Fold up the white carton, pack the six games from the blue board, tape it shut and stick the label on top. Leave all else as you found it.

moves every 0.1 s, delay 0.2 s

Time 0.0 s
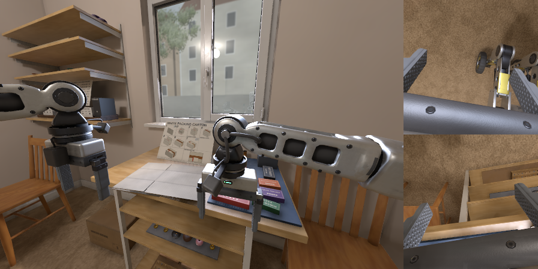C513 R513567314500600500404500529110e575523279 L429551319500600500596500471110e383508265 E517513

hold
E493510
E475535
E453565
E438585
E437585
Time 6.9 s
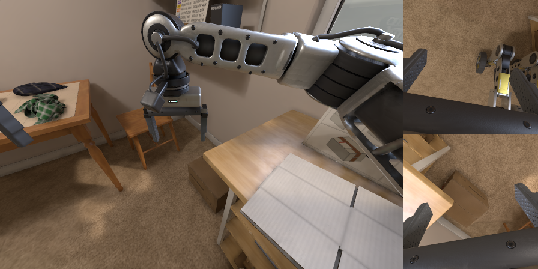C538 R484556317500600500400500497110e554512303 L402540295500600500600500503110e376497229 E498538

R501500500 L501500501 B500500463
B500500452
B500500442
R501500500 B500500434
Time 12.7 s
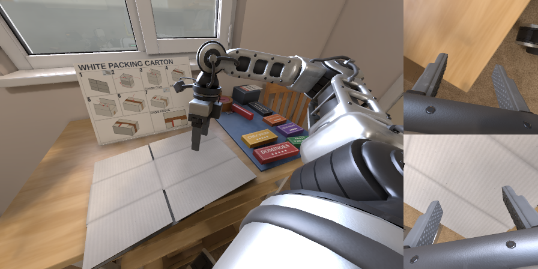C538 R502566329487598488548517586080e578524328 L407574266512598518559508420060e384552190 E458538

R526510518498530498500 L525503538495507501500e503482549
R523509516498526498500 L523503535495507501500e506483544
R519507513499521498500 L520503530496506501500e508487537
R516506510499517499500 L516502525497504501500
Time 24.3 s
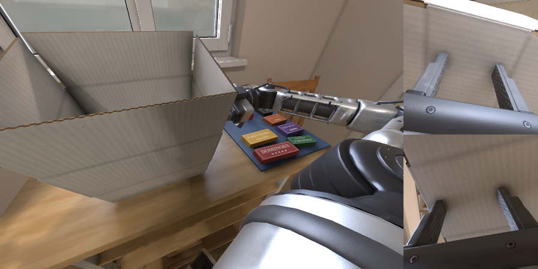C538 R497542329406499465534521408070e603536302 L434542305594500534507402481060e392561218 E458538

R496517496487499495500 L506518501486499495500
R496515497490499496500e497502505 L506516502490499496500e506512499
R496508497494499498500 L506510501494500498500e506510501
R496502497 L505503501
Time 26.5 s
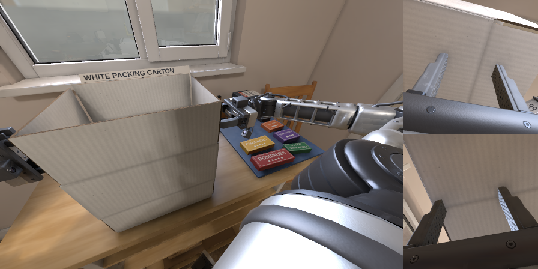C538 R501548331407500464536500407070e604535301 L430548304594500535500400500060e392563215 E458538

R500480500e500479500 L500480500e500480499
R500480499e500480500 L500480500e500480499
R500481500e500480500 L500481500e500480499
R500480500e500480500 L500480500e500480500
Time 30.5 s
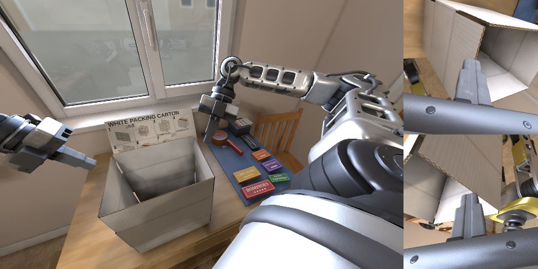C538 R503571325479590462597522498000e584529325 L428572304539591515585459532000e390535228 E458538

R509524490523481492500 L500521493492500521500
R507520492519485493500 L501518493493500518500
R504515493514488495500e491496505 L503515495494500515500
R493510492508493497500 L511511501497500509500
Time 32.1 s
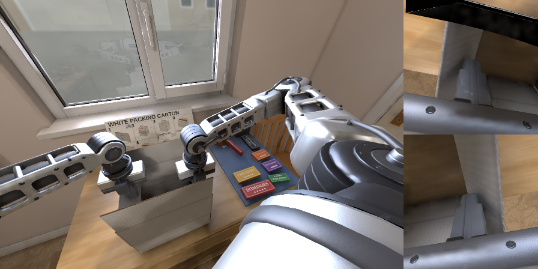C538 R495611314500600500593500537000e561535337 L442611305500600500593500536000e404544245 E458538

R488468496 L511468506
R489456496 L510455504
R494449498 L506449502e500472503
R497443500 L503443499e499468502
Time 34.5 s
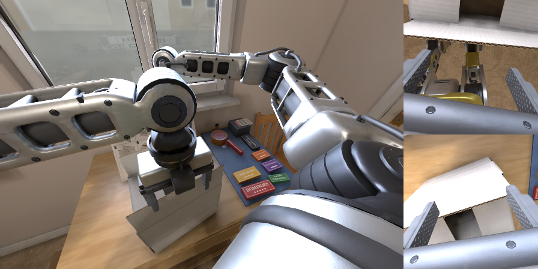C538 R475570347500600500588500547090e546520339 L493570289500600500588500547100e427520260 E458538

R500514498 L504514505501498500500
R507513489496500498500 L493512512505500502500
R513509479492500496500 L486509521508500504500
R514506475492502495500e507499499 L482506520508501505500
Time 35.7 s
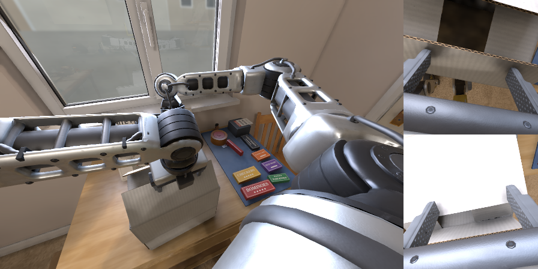C538 R482583326513595473591500541090e547527340 L481583304484592535591499542100e423519259 E458538

R500528495 L496521506516504506500
R499519498 L494512513512521502500e487499493
L491501522508539500500e460488477
L488496525506543499500e456487471
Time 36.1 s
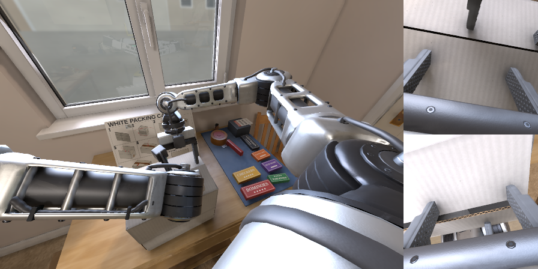C538 R482594323514593466593500538090e545531340 L478592306479577560595501532100e423520259 E458538

L490496522505538499500e466490474
L494501514504523499500
L497508505502508500500
L498513502
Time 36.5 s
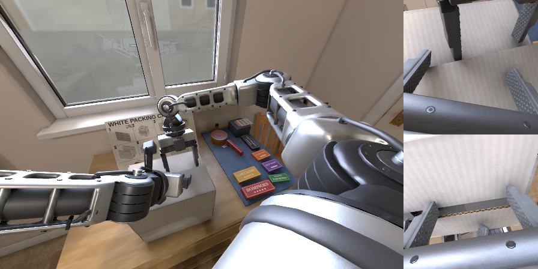C538 R482594322514593466593500538090e546531340 L475591316519570568597499474101e409516249 E458538

L498513501499500501500
L498511501
hold
hold
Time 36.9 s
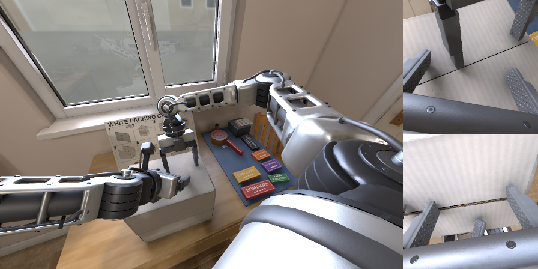C538 R482594323514593466593500538090e546531340 L474593316520570569596499473101e408519249 E458538

R501494500
R501484502500500501500
R501476510500503508500
R504474519500506517500
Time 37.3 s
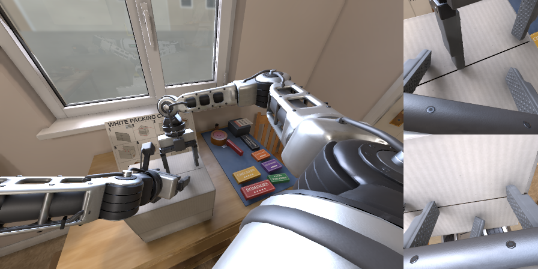C538 R482592322514593466593500538090e547530340 L474593317519570569596500473100e408519249 E458538

R508476530501508526500
R512481537502510531480
R518491543508510528500
R521499544514510522500
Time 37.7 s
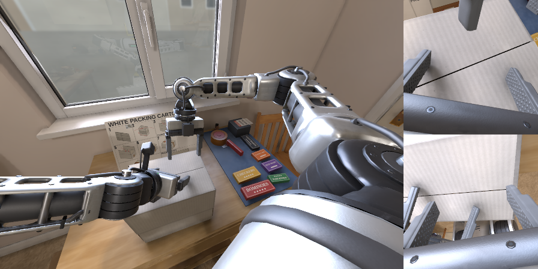C538 R486581334476592468590533527073e569530334 L474594317520570569596500473100e408519249 E458538

R514501528511506512500
R505501510504502504500
Re501506499 Le502501502
hold
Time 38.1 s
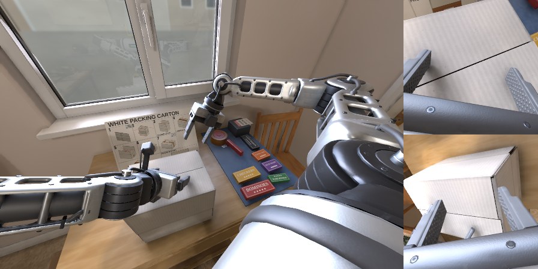C538 R492580346455588484584548525070e582531326 L474594317520570569596500473100e408519249 E458538

R500501500e499508500 Le502501502
Re499509499
hold
Re499506499
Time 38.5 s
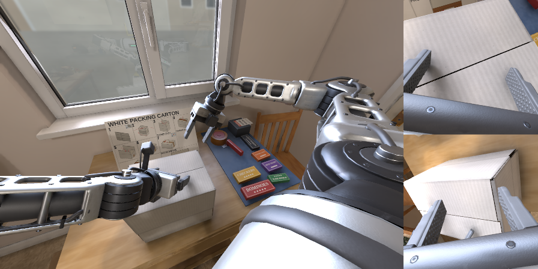C538 R492580346455588484584548525070e582535326 L474593317519570569596500473100e409518249 E458538

Re498509500
hold
Re498508500
Re499513499
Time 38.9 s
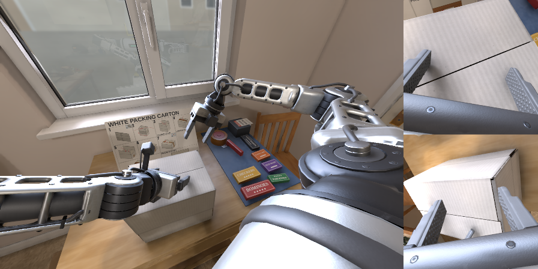C538 R492581346455588484584548525070e582537326 L474594317519570569596500473100e409519249 E458538

Re499513499
Re499512499
Re498514499
Re496517499
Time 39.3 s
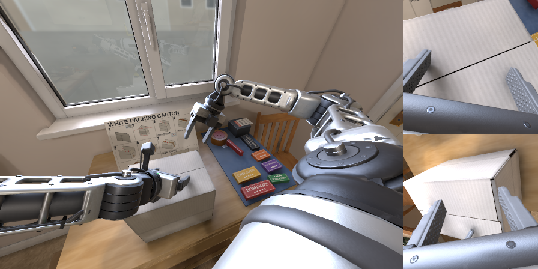C538 R492581346455588484584548525070e582543325 L474593317519570569596500473100e409519249 E458538

Re494520499
Re493522498
Re491524498
Re489527497
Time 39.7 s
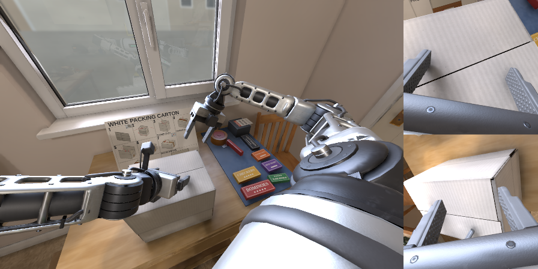C538 R492580346455588484584548525070e579551325 L474593317519570569596500473100e409518249 E458538

R500501500500500500478e486529496
R506503510504502504500e500520490
R517505525510505509500e518515479
R526507534515507512500e525516470
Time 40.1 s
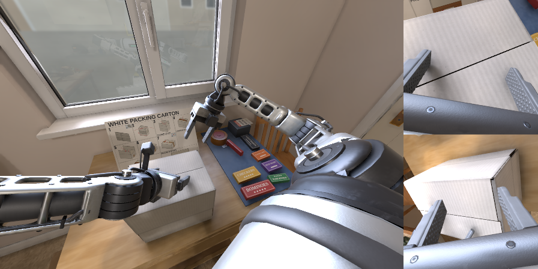C538 R493581348452587487583549525048e577562322 L474593317520570569596500473100e409519249 E458538

R532512539520506510500e523520465
R537517541524506506500e518523463
R540523540526506503500e512527460
R541526538526506502500
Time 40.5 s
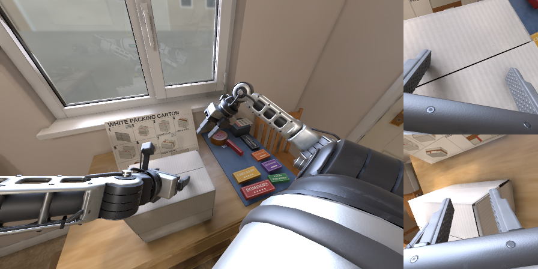C538 R507586364440579515578553532048e586570308 L474594317520570569596500473100e409519249 E458538

R542528534525505501500
R542529530525504498500
R543532527526503495500
R544534526526502493500
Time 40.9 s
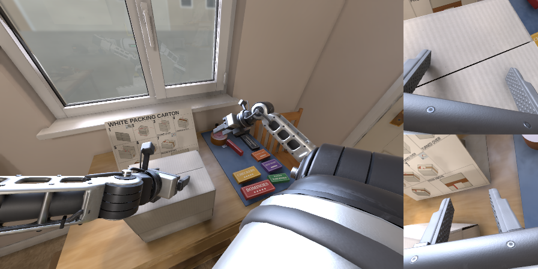C538 R526598378442566547581539544048e588581290 L474593317520570569596500473100e409519249 E458538

R542534524526502493500
R539532522525502493500
R533528518520502494500
R525521514515502495500
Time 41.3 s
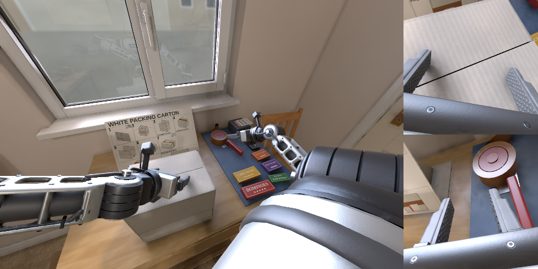C538 R545612388450549571585512552048e586587278 L474593317520570569596500473100e409519249 E458538

R513512509509502497500
R504505503504501499500
hold
hold
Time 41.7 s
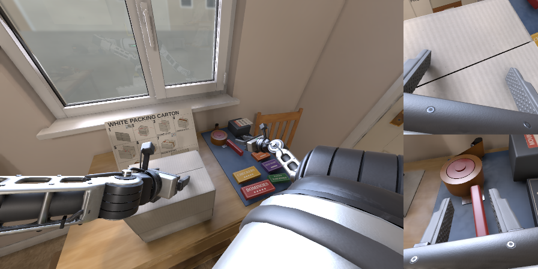C538 R552618392453540579586500551048e583590277 L474593317519570569596500473100e409519249 E458538

R499500501
hold
R499500501
R498500502
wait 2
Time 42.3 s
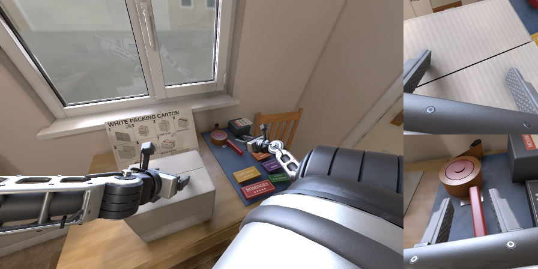C538 R552618392453540579586500551048e582590277 L474593317519570569596500473100e409519249 E458538

R500501500
hold
R499508502
R497524505499499500500
R495536508
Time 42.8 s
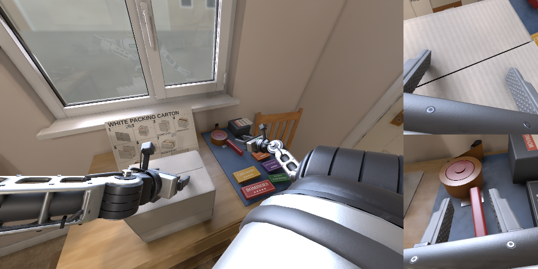C538 R551619393453540579586500551048e582590278 L474593317519570569596500473100e409519249 E458538

R494540510
R494537511
R493529512
R493520512
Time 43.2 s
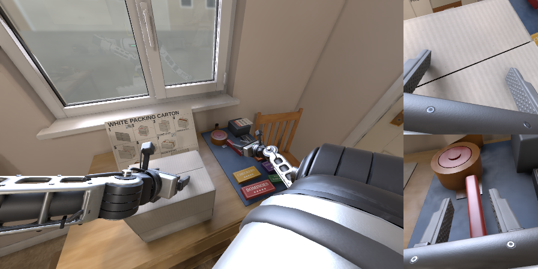C538 R549635397453540578586501552048e573595284 L474593317519570569596500473100e409519249 E458538

R494513510
R496509506
hold
hold
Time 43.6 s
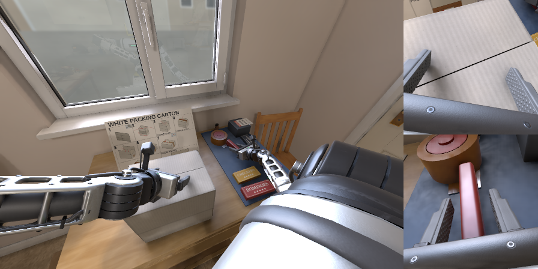C538 R546641401453540578586501552048e567596290 L474593317519570569596500473100e409519249 E458538

hold
R500500501500500499460
R500500501500500499460
R500500501500500500460
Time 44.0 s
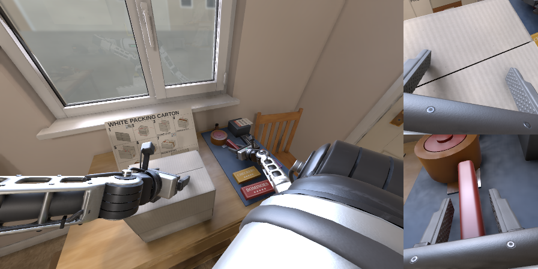C538 R546641401453541578586500552048e567596290 L474593317519570569596500473100e409519249 E458538

R500501500500500500479
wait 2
R500495500
R500484500
R500471501e515495494
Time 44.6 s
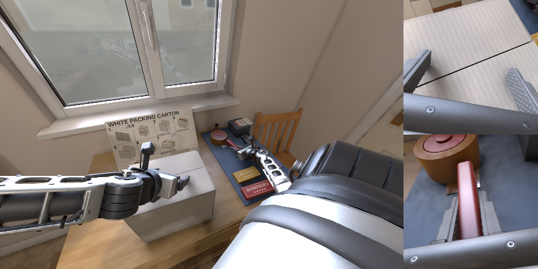C538 R546641400453541578586500551022e567596289 L474593317519570569596500473100e409519249 E458538

R499463501502500502500
R499469501
R499484501
hold
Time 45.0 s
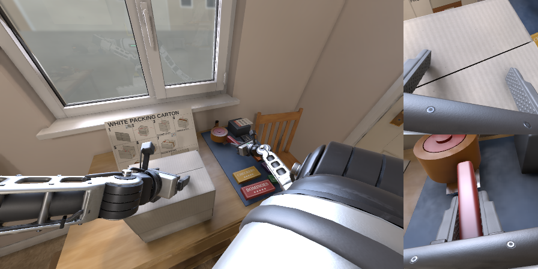C538 R546629401454542578586500551022e575592287 L474593317519570569596500473100e409519249 E458538

R499498500
hold
R499499500502500502500
hold
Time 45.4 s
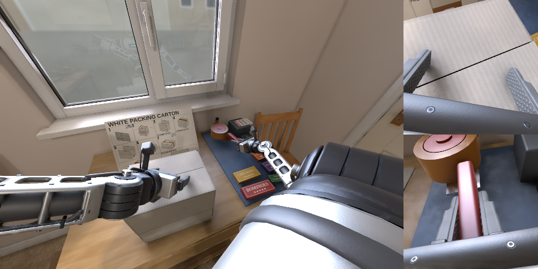C538 R546628401453542578586500551022e575592287 L474593317519570569596500473100e409518249 E458538

hold
hold
hold
hold
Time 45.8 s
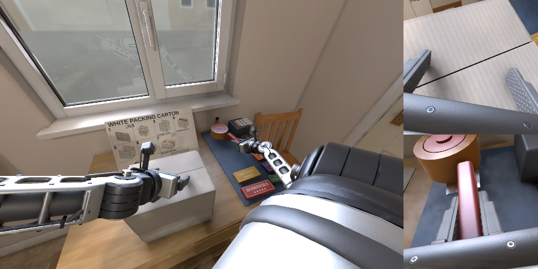C538 R546628401453541578586500551022e575593287 L474593317519570569596500473100e409519249 E458538

R500497499
hold
R500498500
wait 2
R495488493499501500500
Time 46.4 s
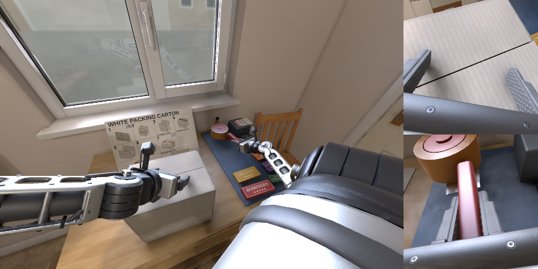C538 R546628400453541578586500551022e575592287 L474593317519570569596500473100e409519249 E458538

R490477486497502500500e518492488
R485468480496502500500e513495485
R483463477495502499500e504502484
R482458475495503499500
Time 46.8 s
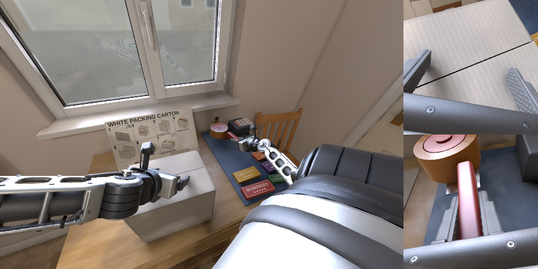C538 R542618394457548576587501549022e581590282 L474594317519570569596500473100e409519249 E458538

R481456473494504499500
R480454471493504499500
R478453470493504499500
R475453470492505498500
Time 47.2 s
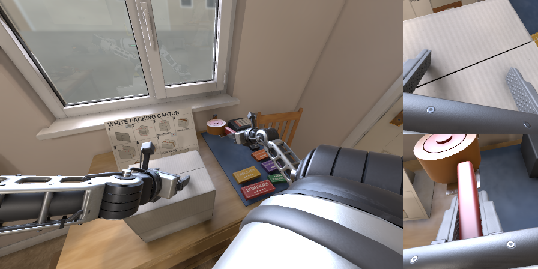C538 R535599381465559572591502542022e580591279 L474593317519570569596500473100e409518249 E458538

R473454469491505498500
R472457470491504498500
R470460471491504498500e497474552
R467464472490502500500e504458556
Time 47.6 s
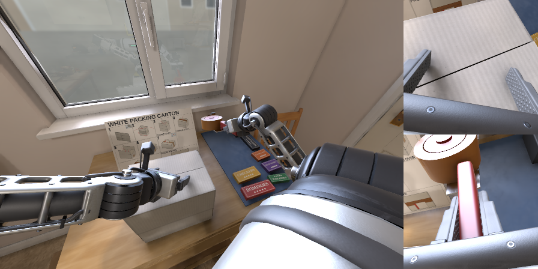C538 R525582369473570566594503535022e579588292 L474593317519570569596500473100e409518249 E458538

R466468473490500502500e506447553
R467473475490498503500e504445544
R468477478491498504500e501444536
R469480479491498505500e496450529
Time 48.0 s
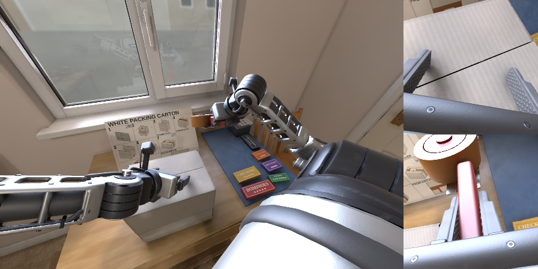C538 R509567356474581552594509533022e582566315 L474593317519570569596500473100e409518249 E458538

R471482481491498505500e485472523
R471483483492498505500e470495521
R470484484493497505500
R465482481491497506500
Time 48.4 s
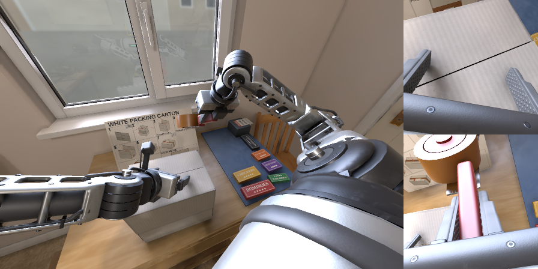C538 R497560348469586540593518533022e575554327 L474593317519570569596500473100e409518249 E458538

R456477474488496507500e450491522
R448475469485495507500e453477521
R445475468484495508500e458471516
R445476467483495509500e466470512
